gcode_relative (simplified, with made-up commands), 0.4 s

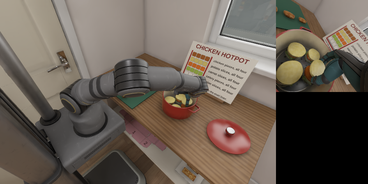R 507 -216 78, 0 0 -100, 88 47 0, 52, tips 13 7 105, 18 72 106, 3 71 105. Base. Camera -33 -431 625, 49 56 -67, 72 -69 -4

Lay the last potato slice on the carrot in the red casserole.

G91 G1 X0.8 Y-1.6 Z-18.9 A0.0 B0.0 C0.0 S37.4
